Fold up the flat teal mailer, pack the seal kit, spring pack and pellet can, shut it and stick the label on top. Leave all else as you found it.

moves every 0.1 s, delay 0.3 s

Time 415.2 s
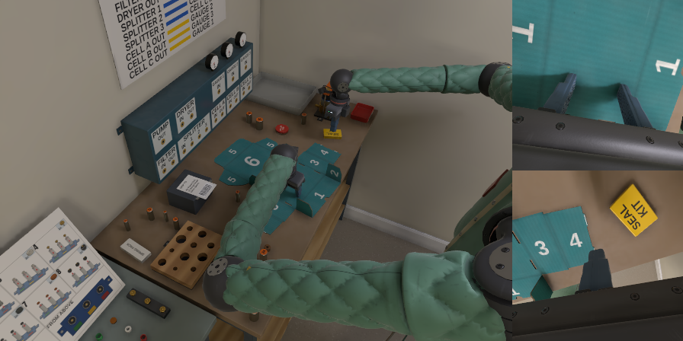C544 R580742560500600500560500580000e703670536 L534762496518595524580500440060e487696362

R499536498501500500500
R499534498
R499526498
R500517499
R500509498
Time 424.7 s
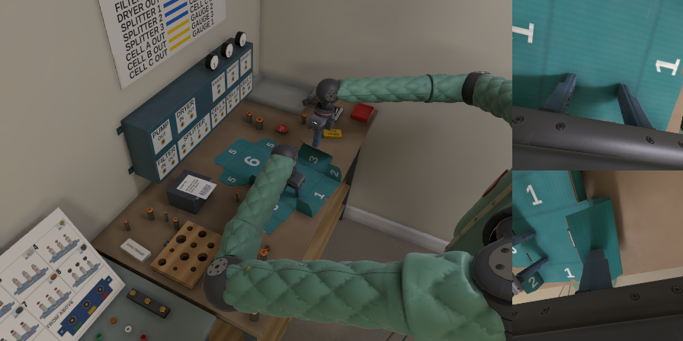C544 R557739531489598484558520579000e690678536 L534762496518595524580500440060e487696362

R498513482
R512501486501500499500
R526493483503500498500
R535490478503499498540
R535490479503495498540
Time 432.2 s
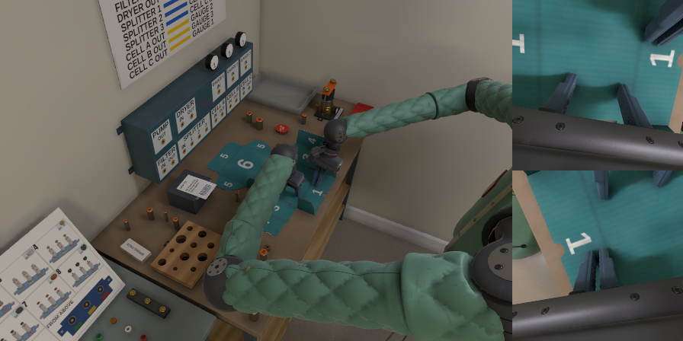C544 R558762503476594476420495560008e693683533 L534762496518595525580500440060e487696362

R501513498 L504502498
R501515498 L504492498e499495504
R501515498500500499500 L503474499
L498458501500499500532
L490456501499499500500
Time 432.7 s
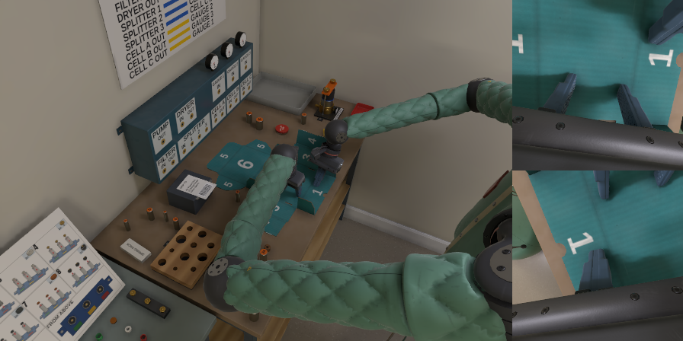C544 R558762503475594476420494560000e694683533 L534762496519595525580500440061e488696362

L480460501497500501500
L467475501495500501500
L457490501494500501500
L451496501493500502500e495482509
L455497501494500502500e496483511
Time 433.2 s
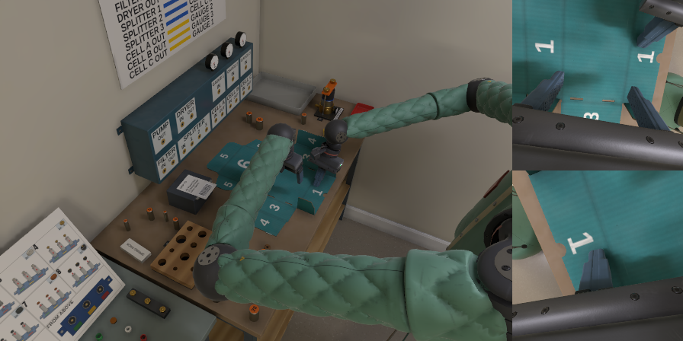C544 R558762503475594475420495560000e693683533 L528742497517596522580499440093e483687364

L466496501496500501500
L479498500497500501500
L490498500
hold
hold
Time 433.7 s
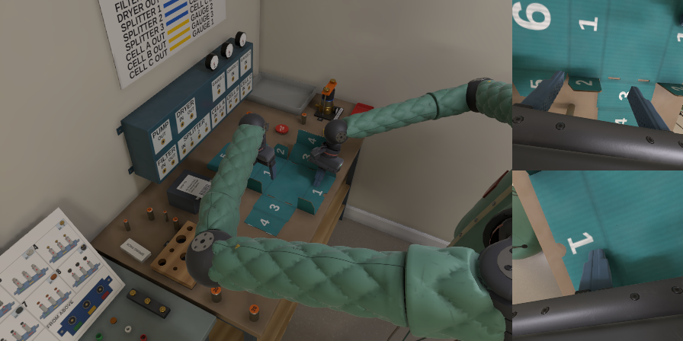C544 R558762503476594475420495560000e693683533 L506741498515598512580495441093e480678367

hold
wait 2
L500499500
hold
L500499499
hold
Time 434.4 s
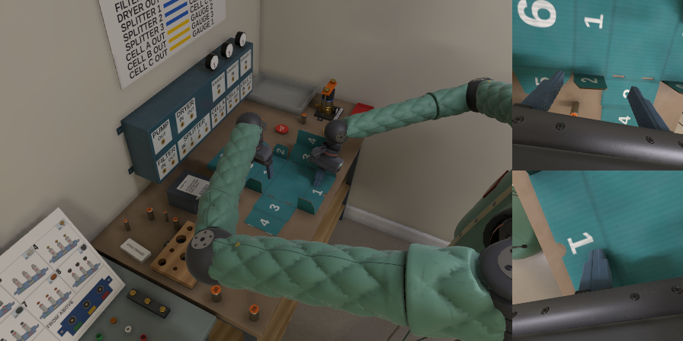C544 R558762503476594475420495560000e693683533 L505741498514598511580495441093e480677367

hold
R500508498 L514500499502498500484
R500500499 L529502500504496499500
R500491499 L542503500506495499500
R500480499501500500540 L548502499508494499500
R504466499503499499540 L548510498508494498500
R509462501506498497540 L538518498507495498500e512521500
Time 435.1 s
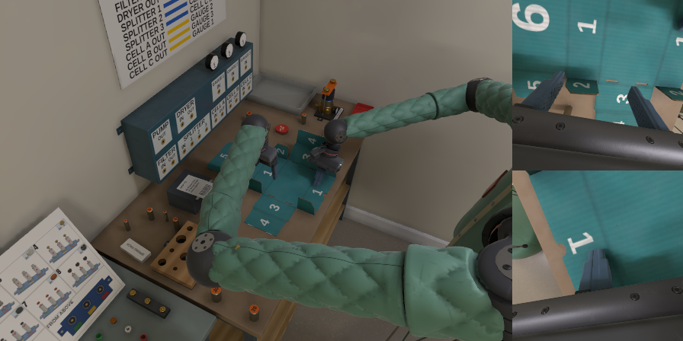C544 R558762503476594475420496560000e693683533 L511742499515598514582496443082e480680366

R515475508513495492540 L523528498504497499500
R520493513519493488537 L508533499
R517501512517494489500 L501531500
R513502509512496492500 L500525500
R508501504507498496500 L500516499
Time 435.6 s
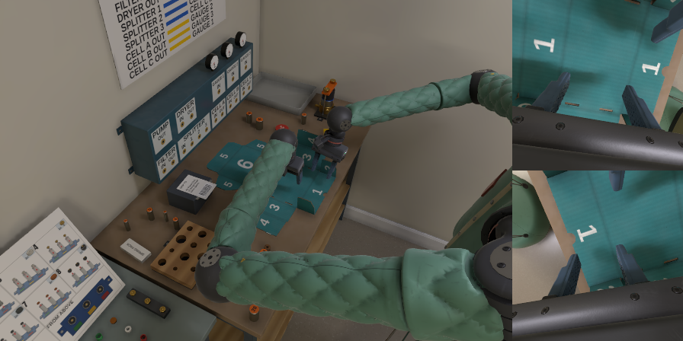C544 R562748505483597485417494556062e694676536 L532750498515595527587500451077e484690363

L500509498
L501506497
L501508496
R499499499 L501511495
L501514495
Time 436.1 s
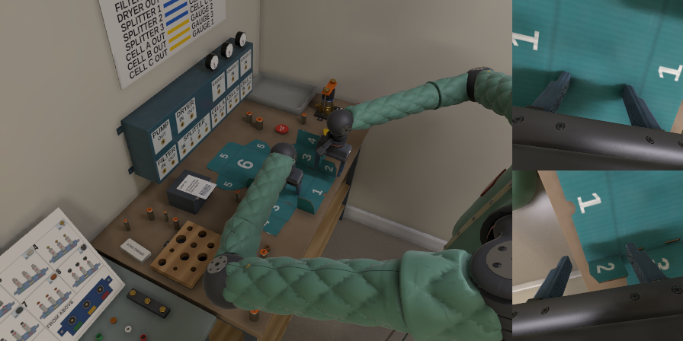C544 R568749509495600503413494550078e692675537 L532762499515595527587500451076e488696363

L501515495
hold
hold
R500499499
R500499500500500500507
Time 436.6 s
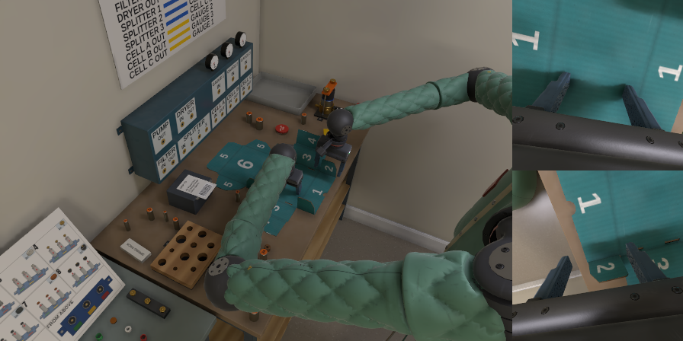C544 R568748509495600503413494550078e691675537 L532762499516595528587500451076e488696363

R502501507498500500500 L501516495
R504504515497500501503 L501517494
R506509521496499502500
R506513524496499503500
R504513514
R501511504
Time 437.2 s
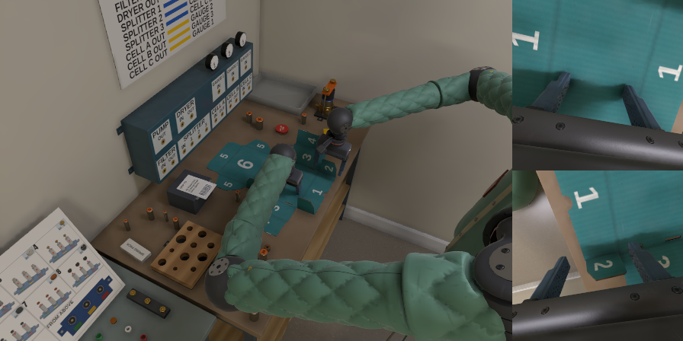C544 R569750513495600500413495550081e693674537 L532762499516595528587500451076e488696362

R497506501 L501517494
R494500502
R494497502
R496495501
R495492502
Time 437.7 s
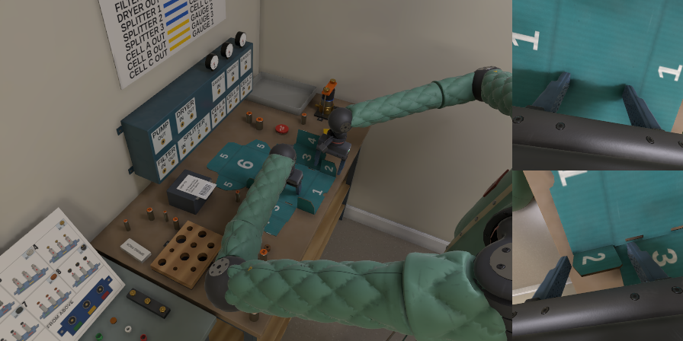C544 R570757520492600497413495549081e696674536 L532762499516594529587500451076e488696362

R494491502
R492490503
R491489503
R491489504
R491491504
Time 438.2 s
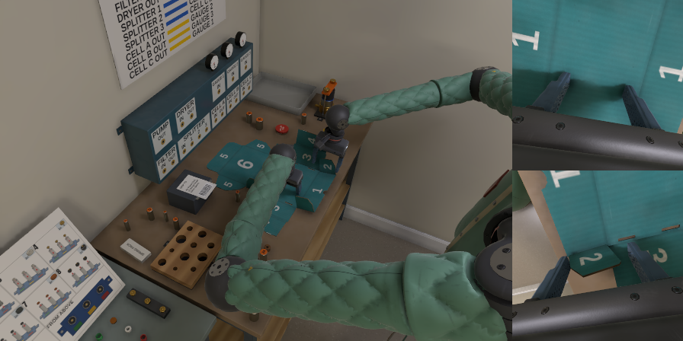C544 R568754521493600496413495549082e694674536 L532762499516595528587500451076e488696362

R493495503
hold
hold
hold
R494498502
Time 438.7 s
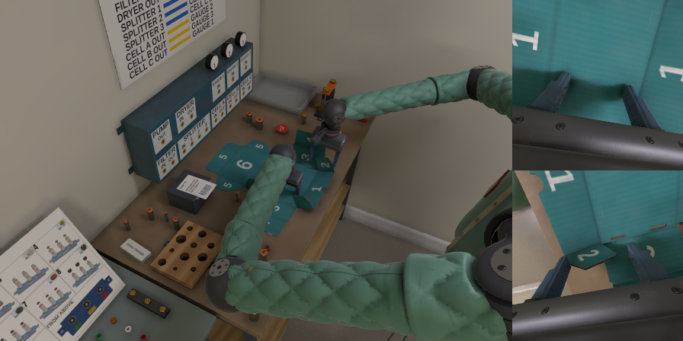C544 R565750523494600496413496549083e692674537 L531762499516595529587500452076e488697362

R491496503501499502500
R488494505
R486494506
R485496507501500502500
R485498506
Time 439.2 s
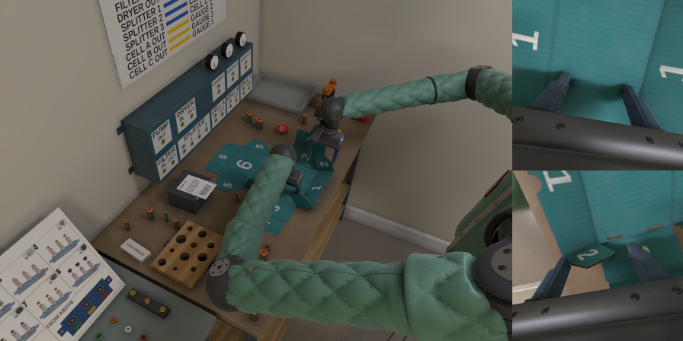C544 R563748523494600496412497548083e690674537 L531762499516595528588500452076e488696362

R486500506
R487502506
R488503505e489504500
R490504503502500502496e491501501
R497503496e496502500
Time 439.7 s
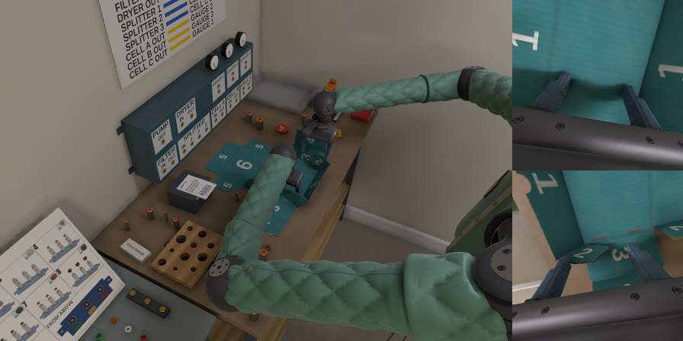C544 R557745527494600495412497548082e685675538 L531762499516595528588500452076e488696362

R504502487503500501500
R512500476505500500500
R518499468506500500500
R522505467504500500500
R524513469
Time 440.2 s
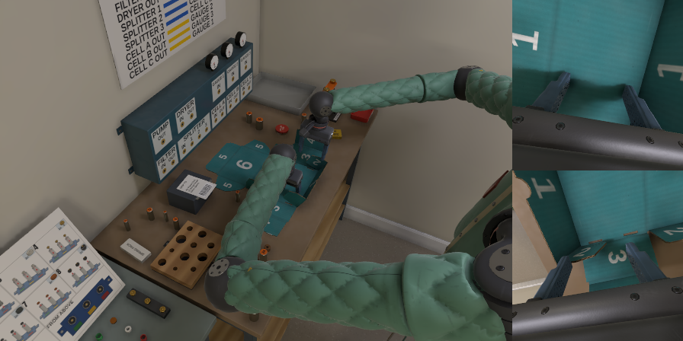C544 R556745525495600498412497548078e682675539 L531762499516595528588500452076e488697362

R519513479
R512509487
R505503493
hold
hold
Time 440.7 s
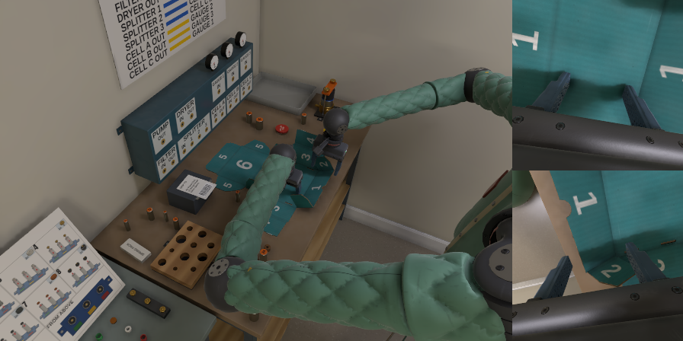C544 R566750511495600503412495548078e689676537 L531762499516595528588500452076e488697362

hold
hold
hold
R500500500
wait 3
R499509499
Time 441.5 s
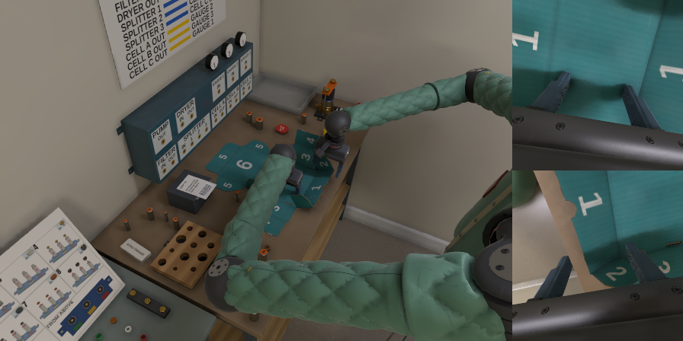C544 R567751510495600502412495548078e690676537 L531762499516595528588500452076e488697362

R498519500
R498522500
R497520501
R494511503
R491502504
R490494502497500502500
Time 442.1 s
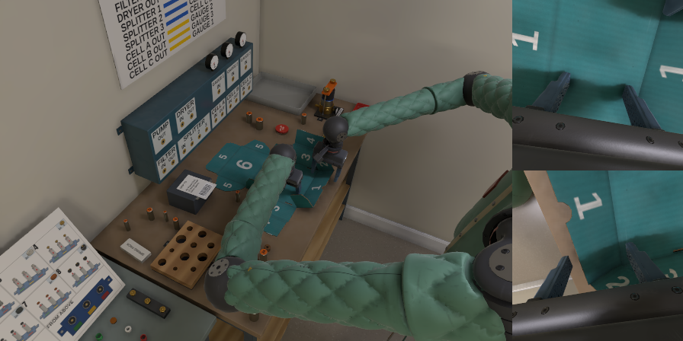C544 R566758510496600502412495548078e689679536 L531762499516595528588500452076e488697362

R490488499493500504500
R488485500491500505500
R485484500490499505492
R483487500490499505500
R484492499490500505466
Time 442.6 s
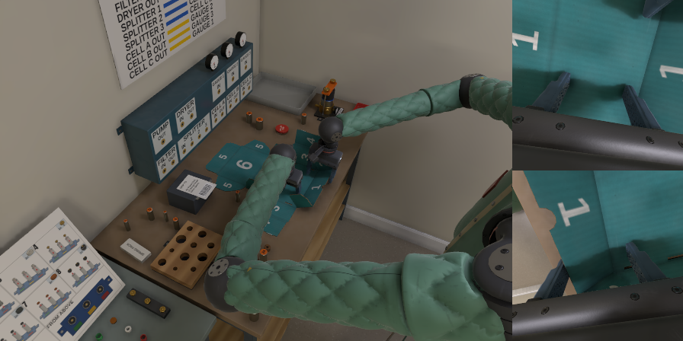C544 R562759512493600497412495548078e687681535 L531762499516595528588500452076e488697362

R488499497491500505500
R493506494492500505464
R498510492494500504500
R501513491496500503488
R501514491
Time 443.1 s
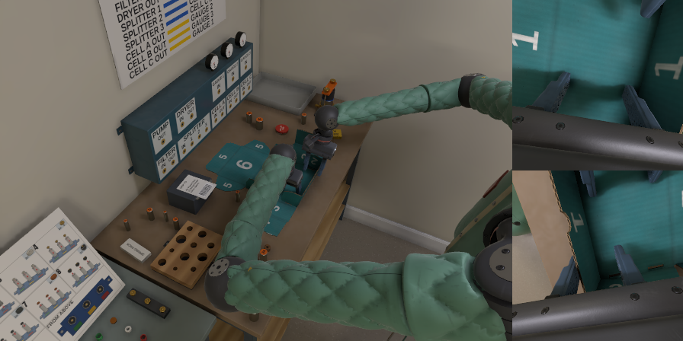C544 R554754512484596479412496548045e687681535 L531762499516595528588500452076e488697362

R500514493500500501496
R500509495
R500504497
R501503498
R502505498500500500491e496501500
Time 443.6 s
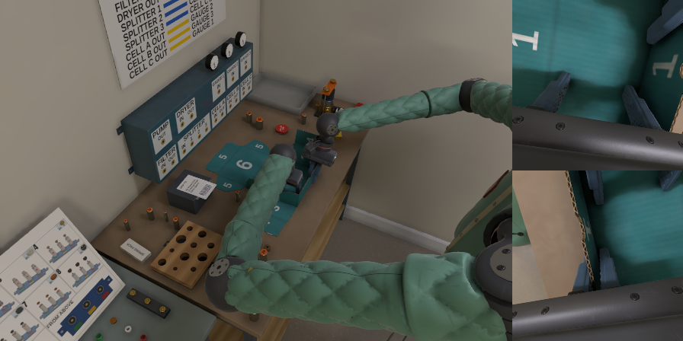C544 R554761508480594472412495548009e688684534 L531762499516595528588500452076e488697362

R502507497
R500499499500500500500 L500499500500500500500
hold
R500499499
L501499498
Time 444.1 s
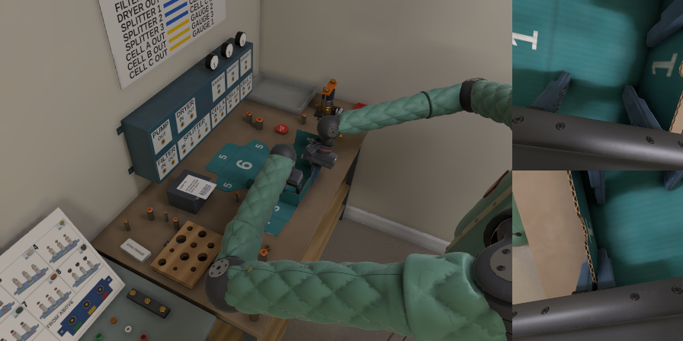C544 R555762507479594473412494547003e689684534 L532762498516595529587500452076e488697362

hold
hold
R501501498 L501494498
R501504498 L501486498
R502506498 L501473499
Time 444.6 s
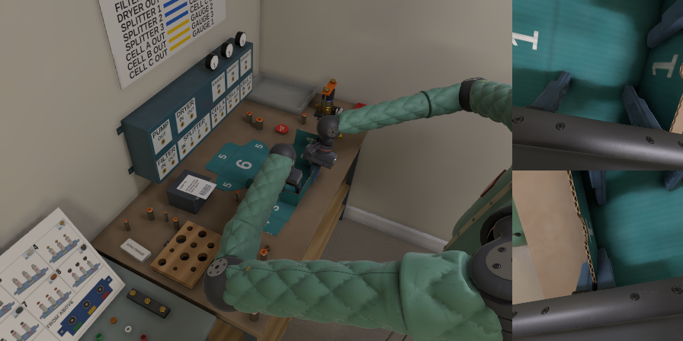C544 R554762508479594473412494547002e689683534 L531762499516595528588500452076e488697362

R502509497 L501462499500501500516
R502511497 L491461497498501501500
R503514497 L478466496496501501500
L466479495494500501500e490479504
L457490494494499501500e491481503
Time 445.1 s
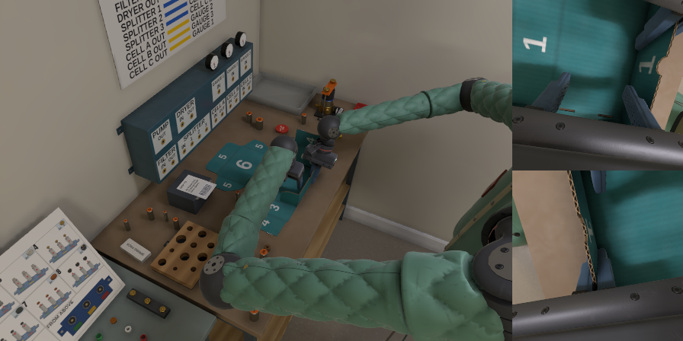C544 R554762508478594473412493547002e689683534 L532751498516595528587500451077e485693362

L455497493494499500500
L457499493494500500500
L465498495495500501500
L478498497497500501500
L489498498498500501500
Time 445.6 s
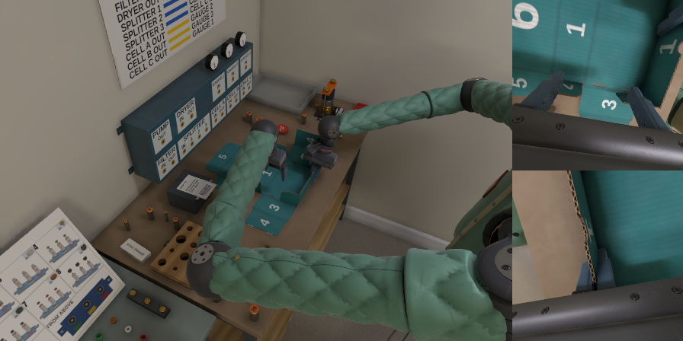C544 R555762508478594473412492547002e689683534 L513742496514597519587497452093e480682362

hold
hold
hold
L501506498
L501514498
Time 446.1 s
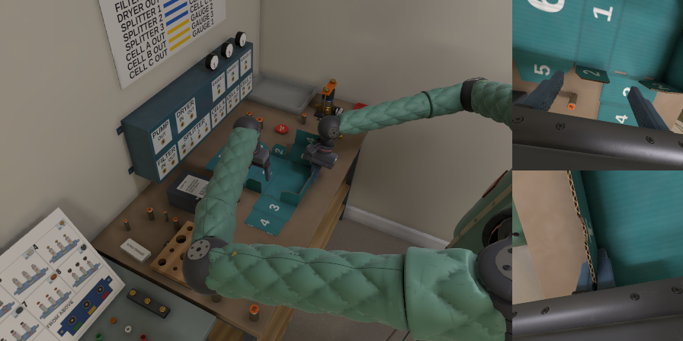C544 R555762508478594474412492547002e689683534 L502741495513598513587495452093e478679363

L501524498
L502530498
R502514497 L502526498
L501518498
R501515497 L503508497e502502503
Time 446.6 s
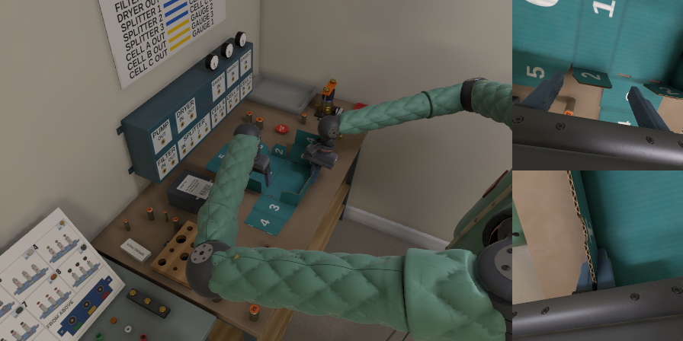C544 R555762508478594474412492547002e689683534 L502750494513598513587495452093e480682362

L505501496
L505497496
L505496497
L507493496
L508491496
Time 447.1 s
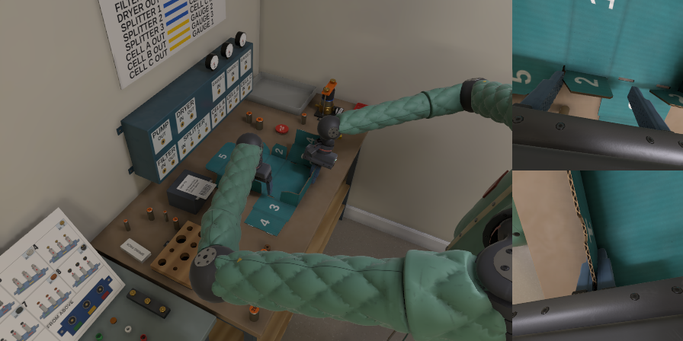C544 R555762508478594473412493547002e689684534 L504756493513598513587495452093e481685362

L509490495
L510490494
L512490494
L513491494
L509496495
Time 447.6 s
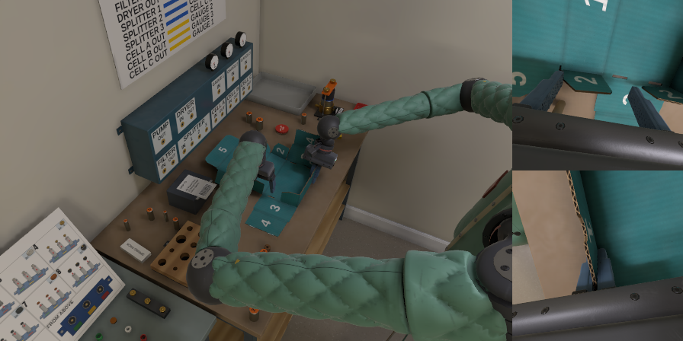C544 R555762507479594473412493546003e689684534 L506752492512598514588496452094e480684360

L506500496
hold
hold
L506500495499499497500
L509497492498498497500
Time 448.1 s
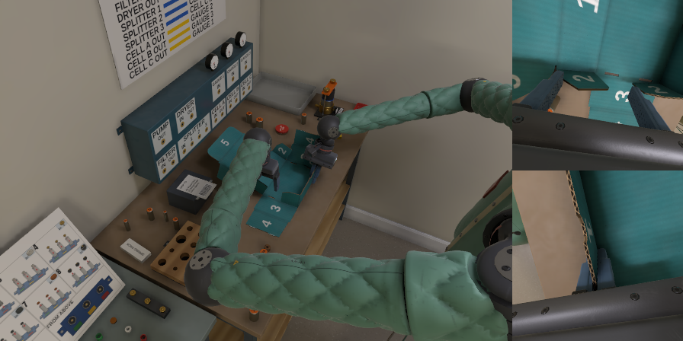C544 R555762507479594473411493546003e689684534 L509749491511598514588497452094e479684359

L512496491498498497500
L515496491498499496500
L516498491498500496500
L516499492498501496500
L517501492
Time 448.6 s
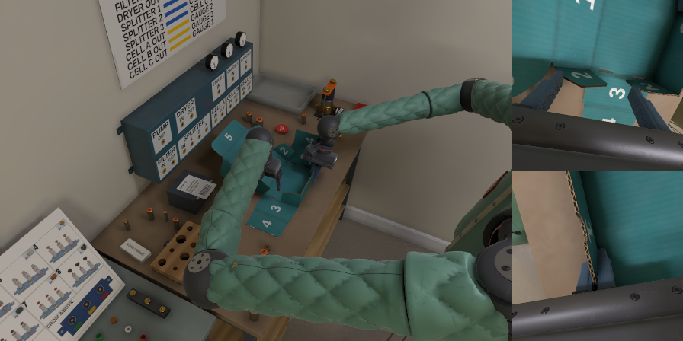C544 R555762507479594473411493546003e689684534 L512746488512598514589495455094e479684358

L516503492
L515505492
L513506492
L508506494
hold
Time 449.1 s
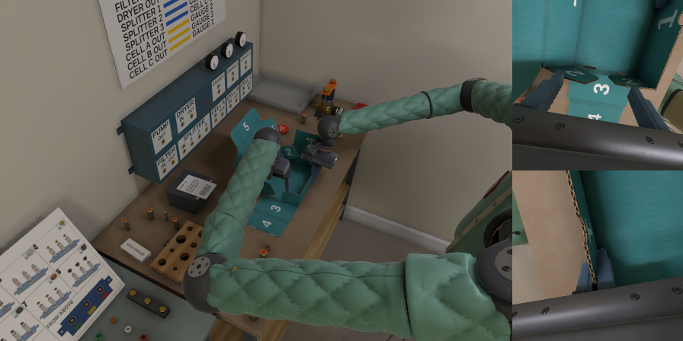C544 R555762507479594473411493546003e689684534 L519744485514598513589493454093e479685356

hold
L507508496498500499497
L512510495499500500500e503504503
L513512494500500501500
R500513498 L510512495501500502500
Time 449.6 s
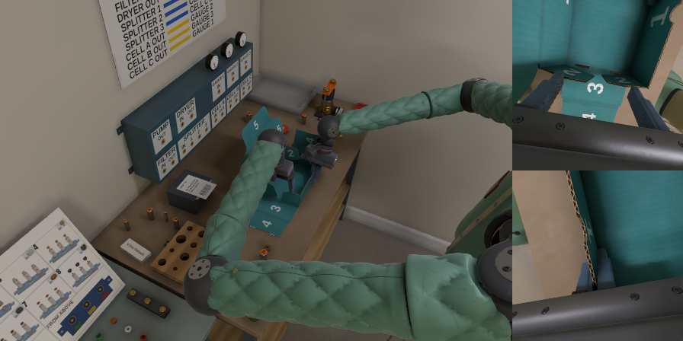C544 R555762507479594473411493546003e689684534 L521744484514598513589493454093e479685355

R500506498500501499500 L506512496501500502500
R501499498500501499513 L502512497500500502500
R501497498
R501495498500501500500
R501492498
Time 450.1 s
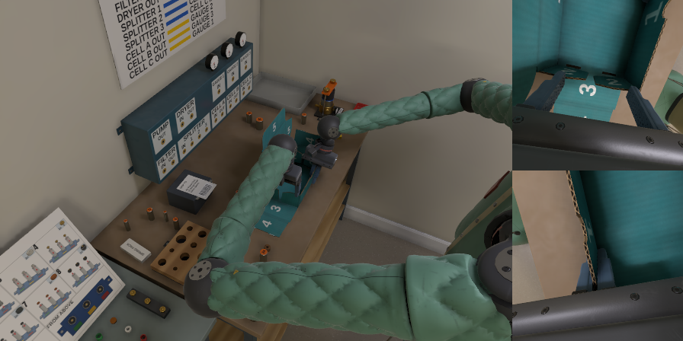C544 R555762507479594472411493546003e689684534 L526747482508598516589500454089e479686355

R501489498
R500478499
R499467499
R500460499
R502460500500501500534
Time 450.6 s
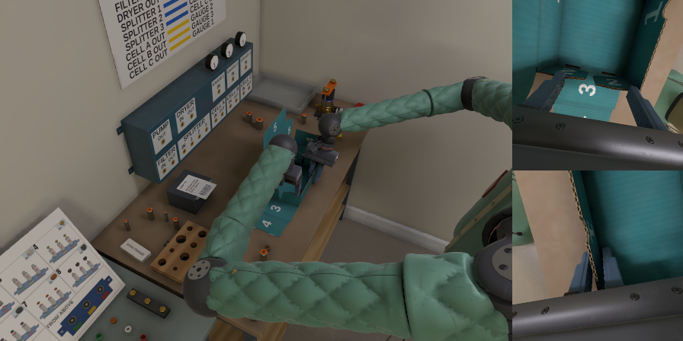C544 R555758507479594472412494546016e690682534 L526747482509598516589499454089e479686354

R506472503498506500500
R513484506495513501500
R521488510492521501500
R524487514490525502495
R522488517489527502500
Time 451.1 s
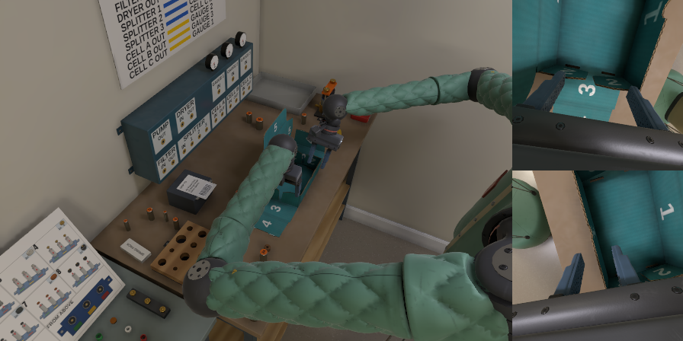C544 R557740508476593472415494553049e693675536 L526747482509598516589499454089e479686354

R519488522489528502500 L500511498
R514490526489528502500
R511493530489528502500
R508494533489529502500
R508494534489529502500
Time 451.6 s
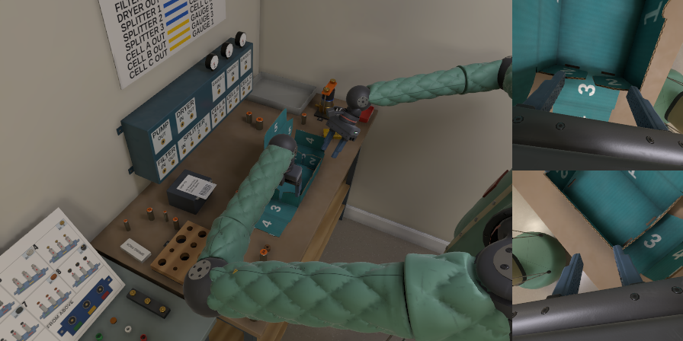C544 R568734518458586471451505587045e713663534 L526747482509598516589499454089e479686354

R508494534489529502500
R507495535489529502500
R505496535489529502500
R502498531490528502500
R493500530491524501500e494505502
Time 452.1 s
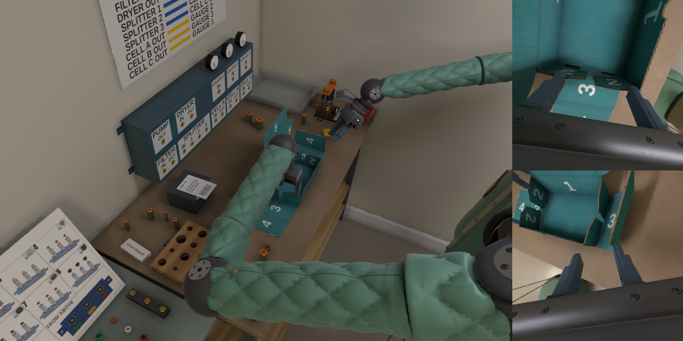C544 R573731537441579482503525597045e725652532 L526747482509598516589499454089e479686354

R483505528493518501500
R470511521497510501500
R461515515499504500500
R463513509
R470512503499500501517
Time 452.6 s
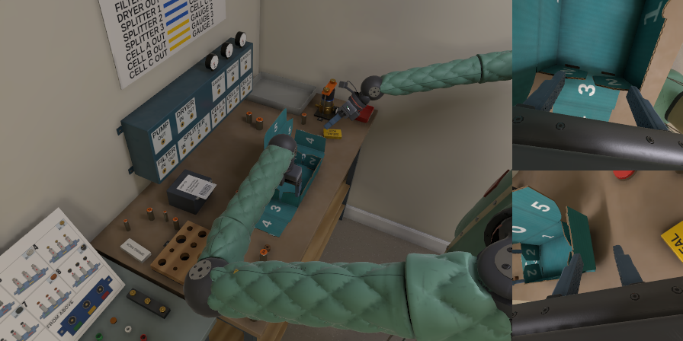C544 R570733554434575496541540582045e725651532 L526747482509598516589499454089e479686354

R479512490493500505500
R485515478485500508532
R487516472482500509500
R487515470484500508500
R486511470488500506500 L500511498500500501500
